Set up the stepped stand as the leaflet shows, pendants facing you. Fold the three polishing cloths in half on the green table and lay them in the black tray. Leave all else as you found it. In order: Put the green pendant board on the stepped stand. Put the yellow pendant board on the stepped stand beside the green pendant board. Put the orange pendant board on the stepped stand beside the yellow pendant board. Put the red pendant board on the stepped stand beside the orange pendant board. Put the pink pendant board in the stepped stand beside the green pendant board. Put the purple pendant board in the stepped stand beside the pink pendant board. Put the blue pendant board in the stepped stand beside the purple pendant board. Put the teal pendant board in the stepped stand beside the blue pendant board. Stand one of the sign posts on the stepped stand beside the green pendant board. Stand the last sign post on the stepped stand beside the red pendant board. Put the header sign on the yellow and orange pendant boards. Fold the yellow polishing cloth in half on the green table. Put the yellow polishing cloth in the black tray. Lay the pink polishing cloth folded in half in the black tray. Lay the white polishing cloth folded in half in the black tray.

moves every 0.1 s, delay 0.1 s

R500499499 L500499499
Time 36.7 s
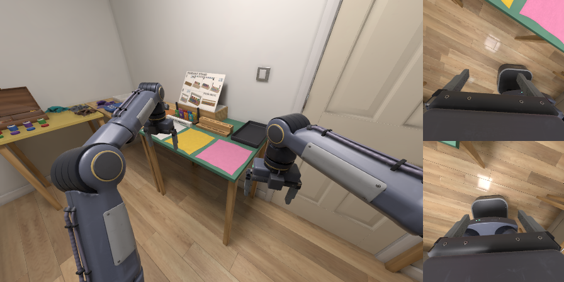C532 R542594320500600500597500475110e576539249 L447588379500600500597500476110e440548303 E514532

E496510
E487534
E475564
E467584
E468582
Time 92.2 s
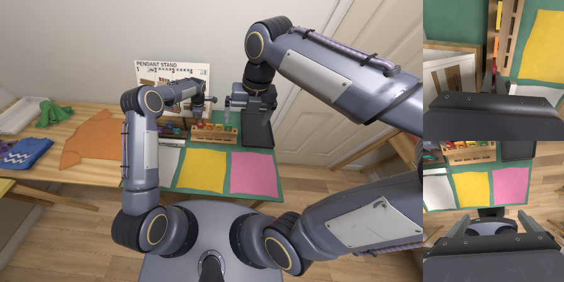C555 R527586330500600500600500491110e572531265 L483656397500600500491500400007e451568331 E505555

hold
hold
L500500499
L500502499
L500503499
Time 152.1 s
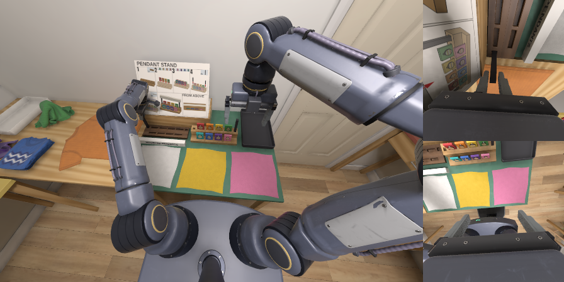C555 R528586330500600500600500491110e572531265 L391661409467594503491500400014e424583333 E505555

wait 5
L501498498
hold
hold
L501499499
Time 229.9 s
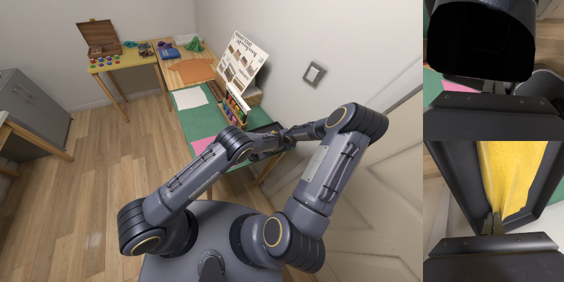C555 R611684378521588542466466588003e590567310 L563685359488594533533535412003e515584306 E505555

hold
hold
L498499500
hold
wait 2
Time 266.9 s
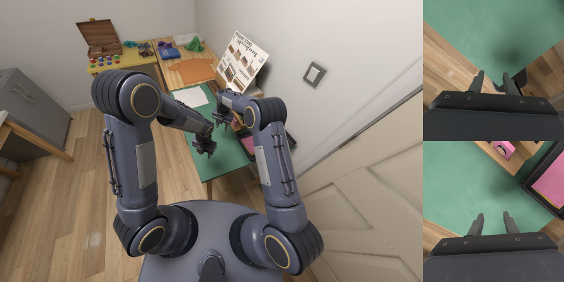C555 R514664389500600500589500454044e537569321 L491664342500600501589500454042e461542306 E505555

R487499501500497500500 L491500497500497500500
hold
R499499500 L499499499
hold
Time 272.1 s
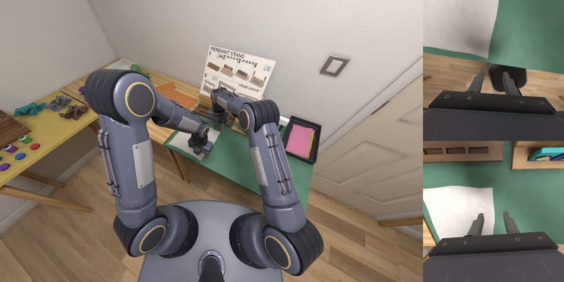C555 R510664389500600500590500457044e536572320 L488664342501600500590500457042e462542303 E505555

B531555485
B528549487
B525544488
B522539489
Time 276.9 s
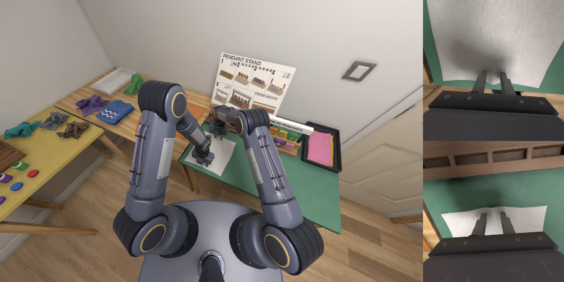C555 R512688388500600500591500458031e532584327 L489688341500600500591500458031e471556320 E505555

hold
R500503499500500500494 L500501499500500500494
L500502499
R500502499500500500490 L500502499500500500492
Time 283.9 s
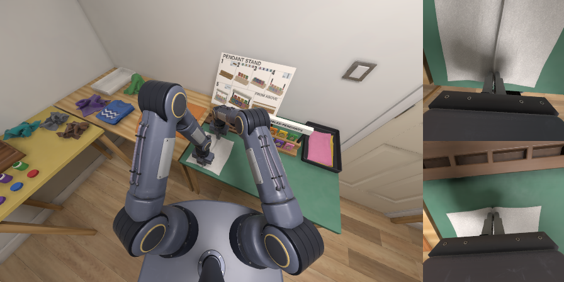C555 R512688388500600500591500458003e532584327 L489688341500600500591500458004e471556320 E505555

hold
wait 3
R501500498 L500498499
R500495498 L499493499
R500489499 L499487499
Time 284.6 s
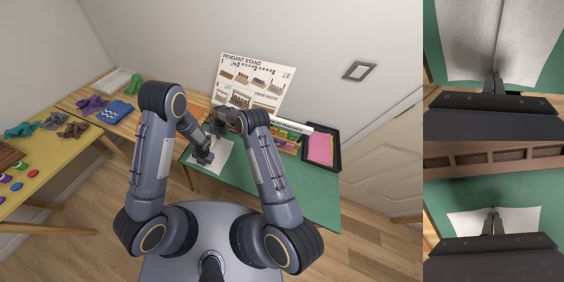C555 R512688388500600500591500458003e532584327 L489688341500600500591500458002e471556320 E505555

R499483499 L499483499
R498478500 L499479500
R497475501 L497477500
R495474502 L496475501
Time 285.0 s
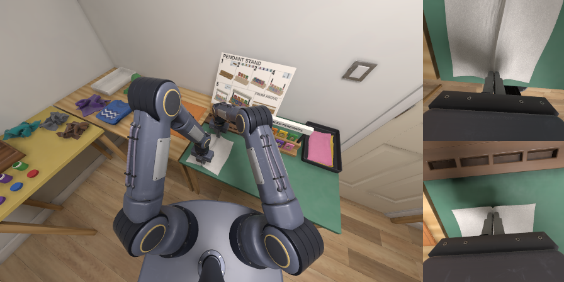C555 R511682388500600500591500458003e533580326 L488682341500600500591500458002e467552316 E505555

R494475502 L495475502
R493476502 L494476502
R492476502 L493476502
R491475503 L492476502
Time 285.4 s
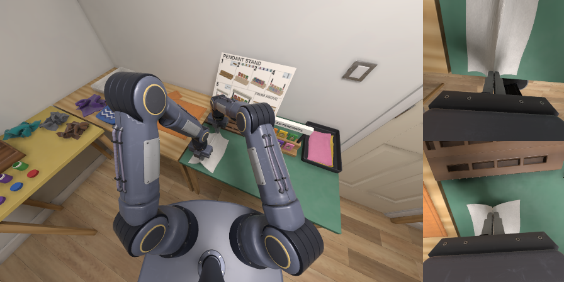C555 R509672389500600500591500458003e532576324 L486671342500600500591500458002e461545310 E505555

R492477502 L492477502
R493479503 L494479503
R495483502 L495483502
R496487501 L497487501
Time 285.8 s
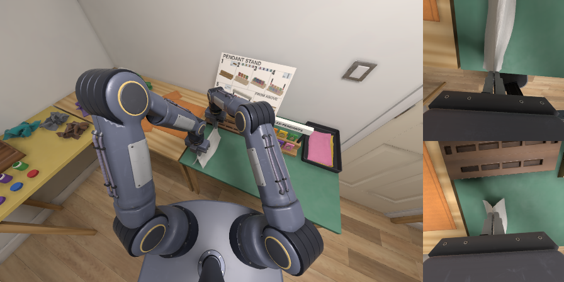C555 R506662391500600500591500458003e531574322 L483662344500600500591500458002e455541305 E505555

R497491500 L498492500
L499495499
hold
hold
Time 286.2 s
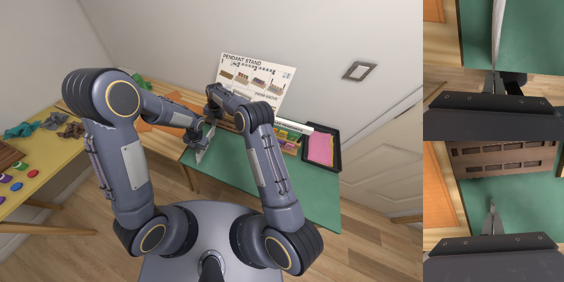C555 R504659391500600500591500458003e530574322 L482658344500600500591500458002e453539302 E505555

R501499499
hold
hold
hold
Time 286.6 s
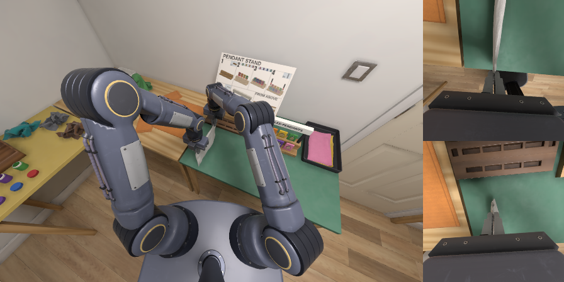C555 R504659391500600500591500458003e530574322 L482658344500600500591500458002e453539302 E505555

hold
hold
hold
hold
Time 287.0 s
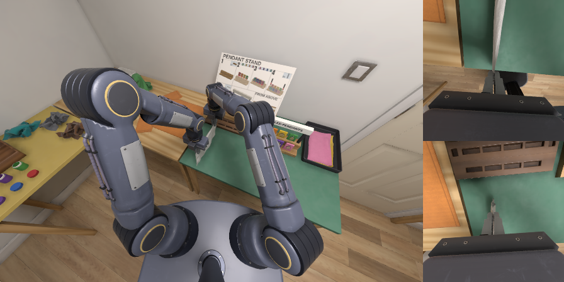C555 R504659391500600500591500458003e530574322 L482658344500600500591500458002e453539302 E505555

hold
hold
hold
hold
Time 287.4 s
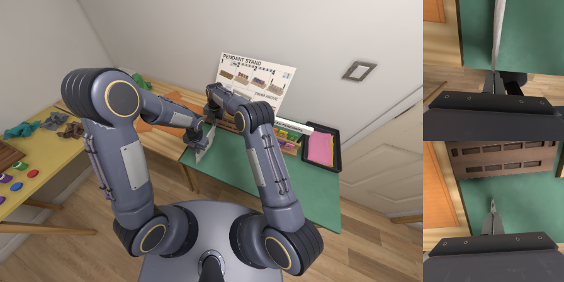C555 R504659391500600500591500458003e530574322 L482658344500600500591500458002e453539302 E505555

hold
hold
hold
hold
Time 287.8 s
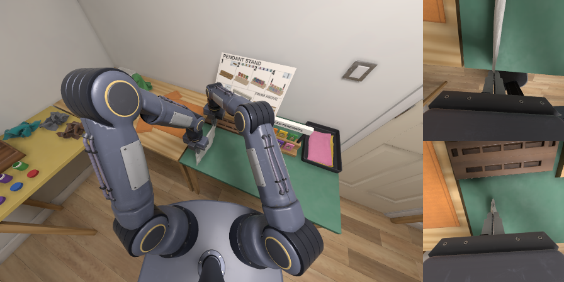C555 R504659391500600500591500458003e530574322 L482658344500600500591500458002e453539302 E505555

hold
hold
hold
hold
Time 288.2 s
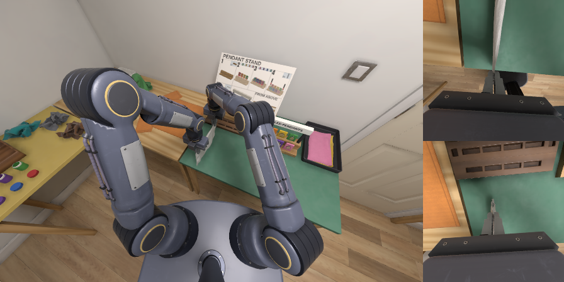C555 R504659391500600500591500458003e530574322 L482658344500600500591500458002e453539302 E505555

hold
hold
R503501498 L503501498501500501500
R505503497 L506504497
R509505496500500501500 L509507496501500502500
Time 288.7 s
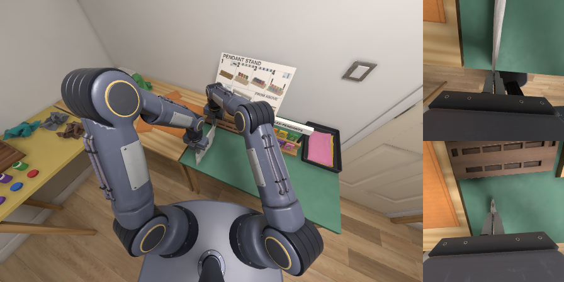C555 R505659391500600500591500458003e531574322 L482658344500600500591500458002e454539302 E505555

R511506495501500502500 L510508495501500502500
R513508494501500503500 L512510494501501502500
R513510493501500502500 L513511493501501502500
R513512493501500501500 L513512493501500502500
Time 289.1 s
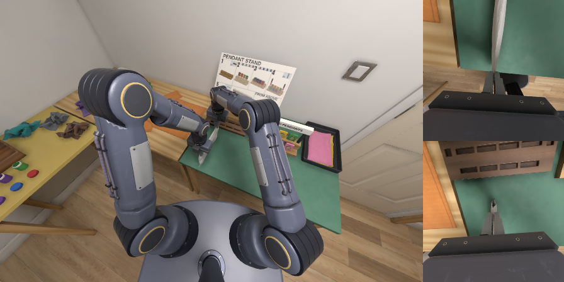C555 R509662390497600501591503458003e534571321 L486662342497600501591503458002e459541304 E505555

R513512493501500501500 L513513493
R513512493 L513513493501500501500
R512513493501500501500 L513513493
R513514493501500501500 L512513494501500501500
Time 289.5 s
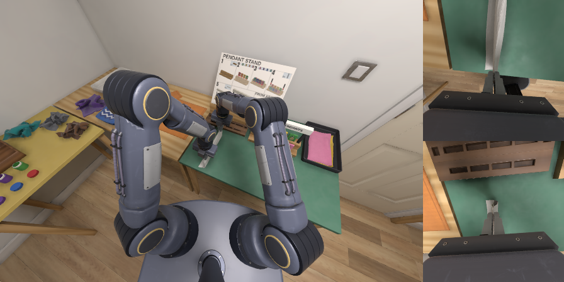C555 R514667387496600502591505458003e538569321 L492668340495600503590506458002e467543305 E505555

R513513493 L512514494
R512513493500500501500 L513513494501500501500
R512513493500500502500 L513513493
R513513493501500502500 L512513493500500501500
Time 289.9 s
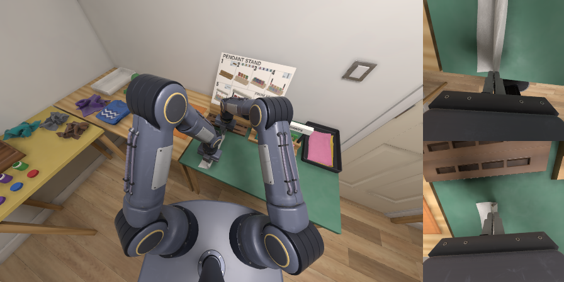C555 R519673385494600502590506458003e541569322 L497673337494600504590507458002e475546307 E505555

R512512494 L512513493500500501500
R513513494 L512514493501500502500
R513513494500500501500 L512513494
R513513493501500501500 L512513494501500501500
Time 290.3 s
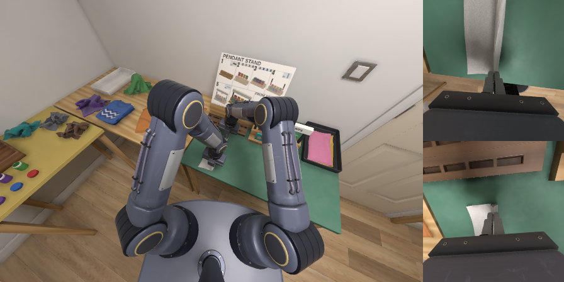C555 R524679382493600503590508458003e545570322 L502679335492600504590509458002e483550307 E505555

R512512493501500501500 L512512494
R510510494 L510510494500500501500
R510508495500500501500 L510508494
R508505495 L508506495
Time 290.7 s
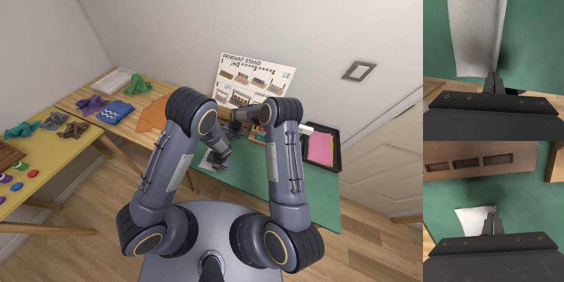C555 R529684380491600504590510458003e548571323 L506684333491599505590510458002e490554307 E505555

R506503496 L506504496
hold
hold
hold
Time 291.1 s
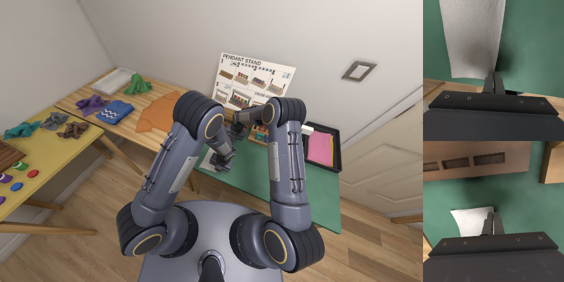C555 R532686379490599504590510458003e550571324 L509686332490599505590511458002e493556307 E505555

hold
hold
hold
L499500499
R499500499
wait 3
R499496500 L499496499
R498492500500500499500 L498492500500500499500
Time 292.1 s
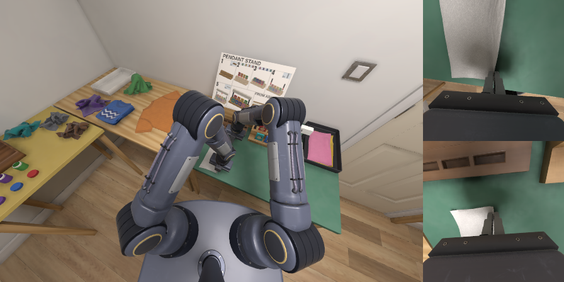C555 R532686379491599504590510458003e550571324 L509686332490599505590511458002e493556307 E505555

R497487500500500498500 L497488500500500498500
R496484501499500498500 L496485501499500498500
R495481501499500498500 L495481501499500498500
R495479501499500497500 L494478501499499498500
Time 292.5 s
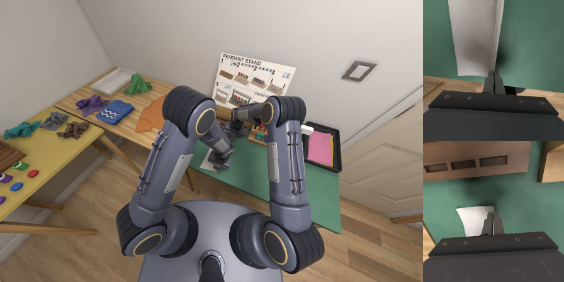C555 R530681379493600503590508458003e549569322 L508681332493600504590508458002e488553306 E505555

R494476501 L495475501499500498500
R494473502499500498500 L494474501499500498500
R495472502499500498500 L494472502499500498500
R494470502499500498500 L495470502499500498500
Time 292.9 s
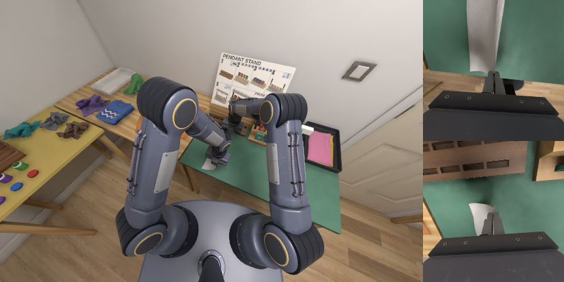C555 R528671380496600502591504458003e546564319 L506671333496600503591505458002e479546304 E505555

R494469501 L495469501
R494470501500500498500 L495471501499500499500
R495472501500500498500 L495472501499500499500
R495475501 L496475501
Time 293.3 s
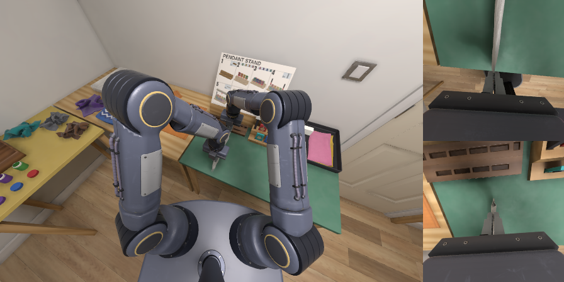C555 R526658381499600501591502458003e544560316 L504658334498600501591502458002e469540300 E505555

R497479501499500499500 L497479501500500499500
R497482500 L498483501500500499500
R497487500 L498487500
R498491499 L498491499
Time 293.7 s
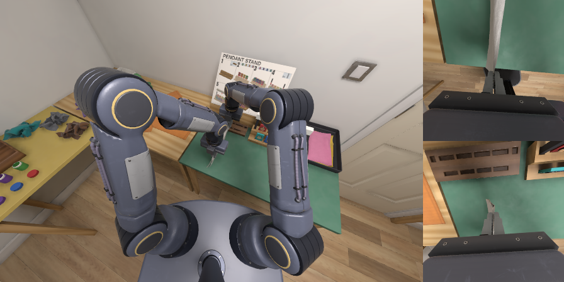C555 R524650382500600500591500458003e543557314 L503650335500600501591501458002e462537296 E505555

L499495499
R500498499
hold
hold
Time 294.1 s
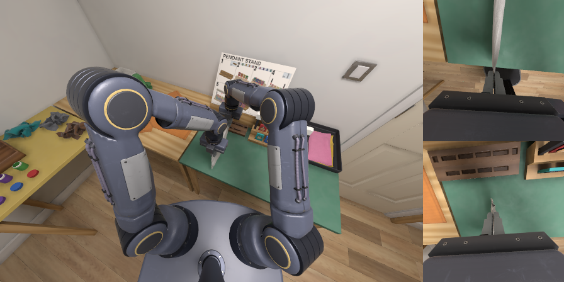C555 R524648382500600500591500458003e543557313 L502649335499600501591501458002e461536295 E505555

L500499499500500499500
B499498501
B496493502
B493486504
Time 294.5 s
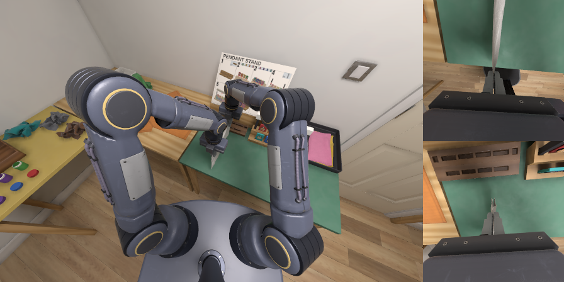C555 R524649382500600500591500458003e543557313 L502649335500600500591500458002e461536295 E505555

B489478506
B484470509
B481463510
B478457512
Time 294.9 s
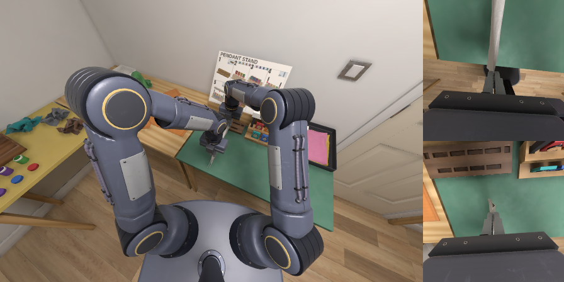C555 R524649382500600500591500458003e542557314 L502649334500600501591500458002e459536296 E505555

B475451514
L501500499 B472446516
B471443516
B469440517
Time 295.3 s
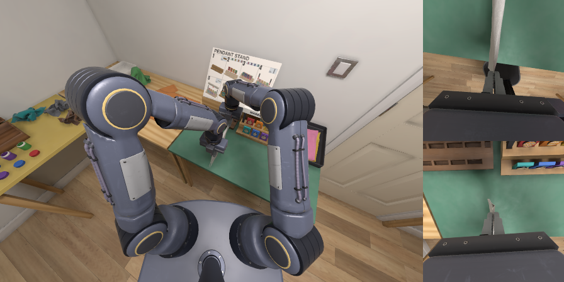C555 R524648382500600500591500458003e541557315 L502648335500600501591500458002e458536297 E505555

B467436519
B467434519
B467434519
B468436518
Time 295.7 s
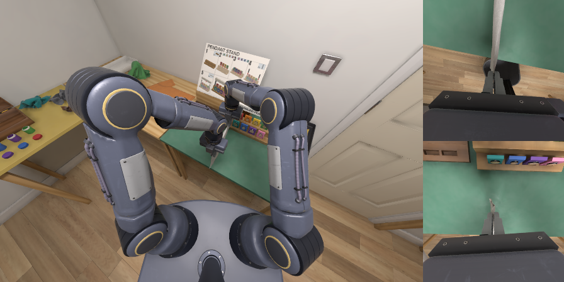C555 R524648382500600500591500458003e540557315 L502648335500600501591500458002e458536298 E505555

B467436518
B469439518
B471443517
R499499500500500499500 B473446515
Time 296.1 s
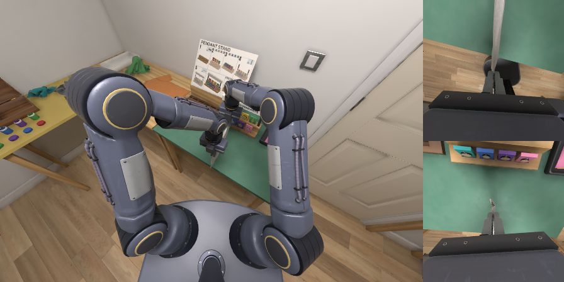C555 R524648382500600500591500458003e541557315 L502649335500600501591500458002e458536298 E505555

B475452513
B478459512
R498500499 B482466510
B486472508
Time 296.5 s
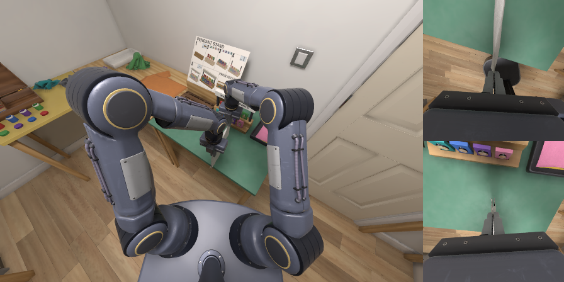C555 R524648382500600500591500458003e541557314 L502649335500600501591500458002e459536297 E505555

B489479506
B493486504
R499499499 B497493502
B499494504
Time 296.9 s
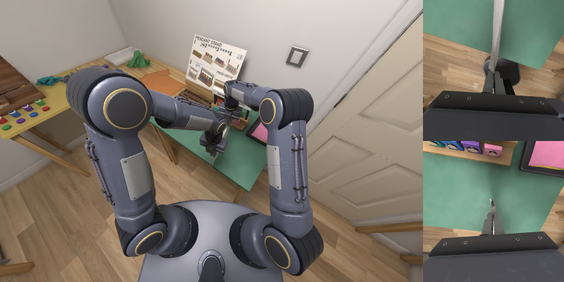C555 R524648382500600500591500458003e542557314 L502649335500600501591500458002e460536296 E505555

B499488510
B498477518
B497467525
B496457532
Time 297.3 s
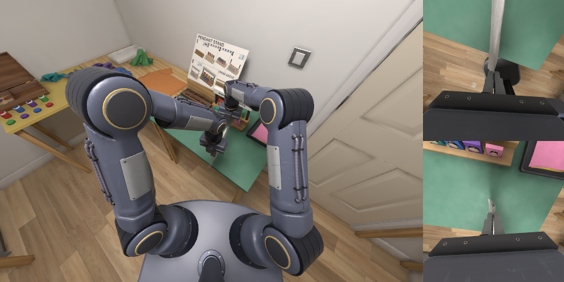C555 R524649382501600500591499458003e543557313 L503649335501600500591500458002e460536295 E505555

B496449539
B496444543
B496438547
B496434550
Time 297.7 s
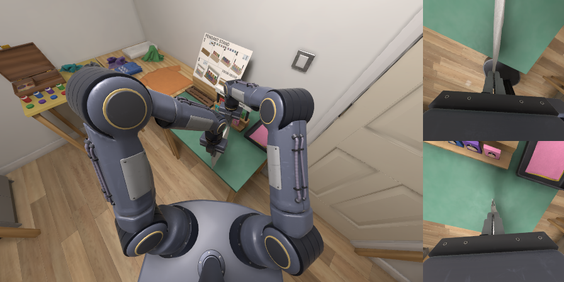C555 R524649382500600500591500458003e541557313 L502649335500600501591500458002e459536296 E505555

B496429555
B496429555
B496429554
B496431552
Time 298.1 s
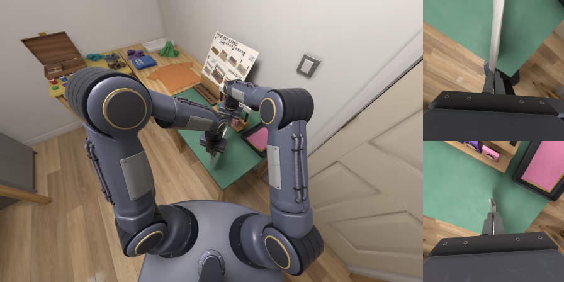C555 R524648382500600500591500458003e540557313 L502649335500600501591500458002e458536297 E505555

B496433551
B496437548
B497443543
B497448540
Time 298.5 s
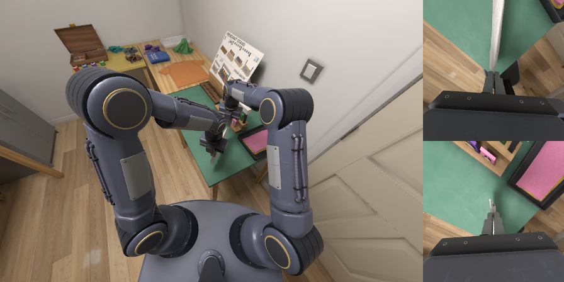C555 R524649382500600500591500458003e541557313 L502649335500600501591500458002e458536297 E505555

B497458533
B497466526
B498476518
B498485511
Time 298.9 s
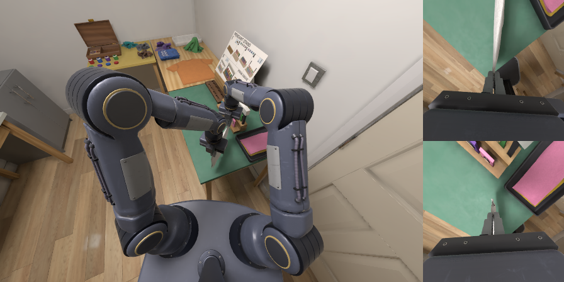C555 R524649382500600500591500458003e542557313 L502649335500600501591500458002e460536295 E505555

hold
hold
hold
hold
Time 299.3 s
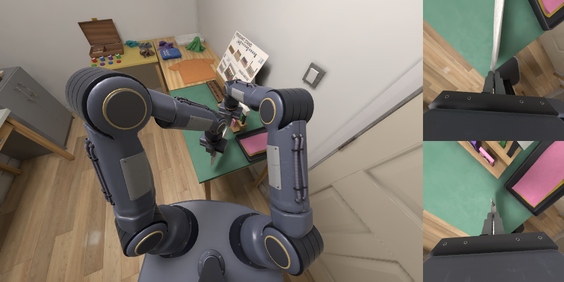C555 R524649382500600500591500458003e543557313 L502649335500600501591500458002e461536295 E505555

hold
hold
hold
hold
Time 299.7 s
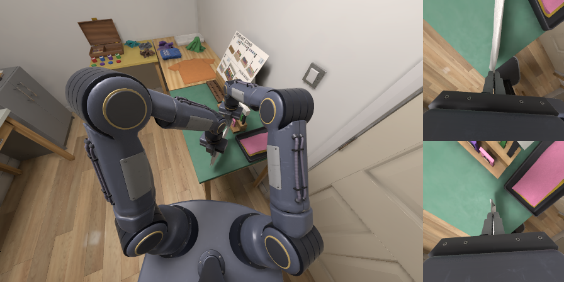C555 R524649382500600500591500458003e543557313 L502649335500600501591500458002e461536295 E505555

hold
hold
hold
hold
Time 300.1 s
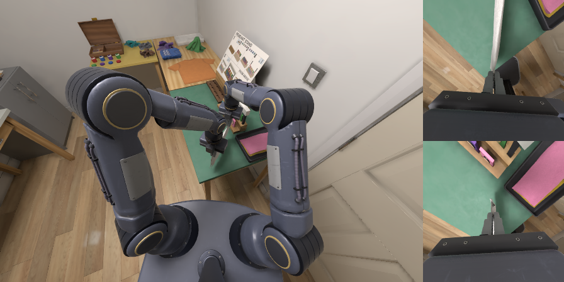C555 R524649382500600500591500458003e543557313 L502649335500600501591500458002e461536295 E505555

hold
hold
hold
hold
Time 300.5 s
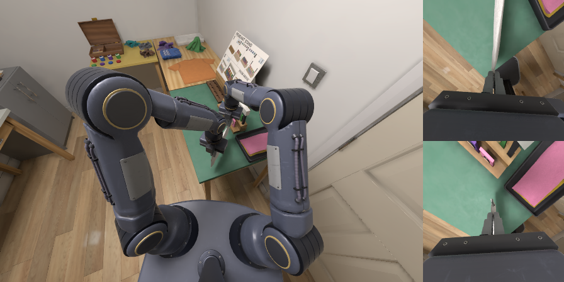C555 R524649382500600500591500458003e543557313 L502649335500600501591500458002e461536295 E505555

hold
hold
hold
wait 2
R503499499500501500500 L501499500500501500500
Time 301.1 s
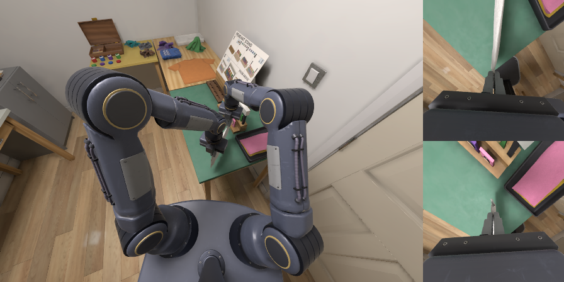C555 R524649382500600500591500458003e543557313 L502649335500600501591500458002e461536295 E505555

R506499498501502501500 L503499501501502501500
R510499498502504501500 L505500502501503502500
R513499497502505501500 L506500502501505502500
R517500498502506502500 L507499504501506502500
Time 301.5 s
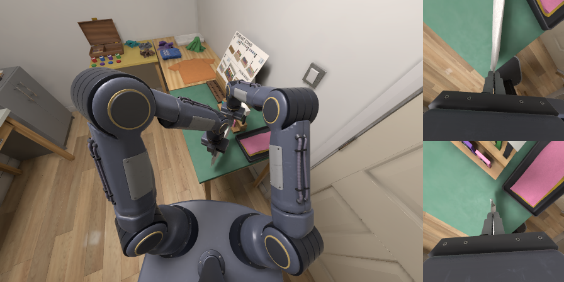C555 R527648382499600502589501454003e544556312 L504649336499600501589502455002e462536295 E505555

R519500497502507502500 L508499505502507502500
R523499497503508502500 L510499506502508503500
R525499496503509503500 L511500507502509503500
R529499497503511503500 L513499508503510503500
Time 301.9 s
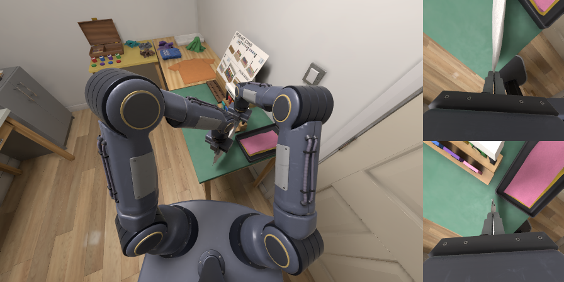C555 R536649381497600505583506445003e549553310 L507649338495600504583506445002e465538297 E505555

R530499498503511503500 L513500509503511504500
R531499499504511503500 L513499510503512504500
R532499500504512503500 L514500511503512504500
R532499502505512503500 L517499515504511504500
